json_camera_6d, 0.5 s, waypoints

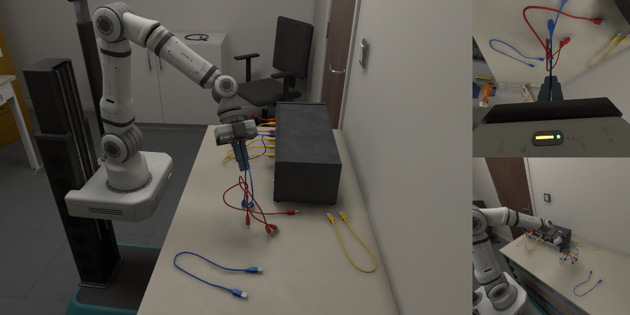R 22 24 1025, 24 96 -13, 93 -19 32, 2. Base. Camera 745, -1 -86 -51
{"arm": {"position": [0.022, 0.024, 1.025], "rotation": [-0.282, 0.196, 0.939, 0.929, -0.190, 0.319], "gripper": 0.002}, "base": [0.000, 0.000, 0.000]}

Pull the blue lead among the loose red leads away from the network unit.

{"arm": {"position": [0.016, -0.002, 1.015], "rotation": [-0.278, 0.199, 0.940, 0.928, -0.197, 0.316], "gripper": 0.000}, "base": [0.000, 0.000, 0.000]}
